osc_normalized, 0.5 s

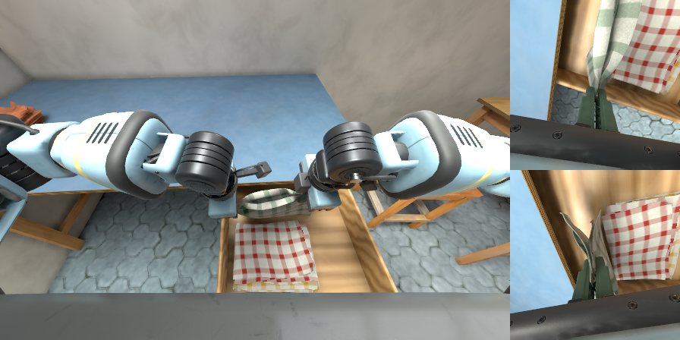R 426 -122 862, 20 10 -98, -98 -7 -20, 5. L 411 57 860, 21 -6 -98, -97 -8 -21, 4. Base. Head 0 52. Camera 207 0 1250, 62 0 -78, 0 -100 0

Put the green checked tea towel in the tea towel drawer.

[-0.109, -0.005, -0.137, 0.001, -0.033, 0.011, 1.00, -0.104, -0.004, -0.128, 0.006, -0.036, 0.000, 0.89, 0.000, 0.000, 0.000, 0.000, 0.000]
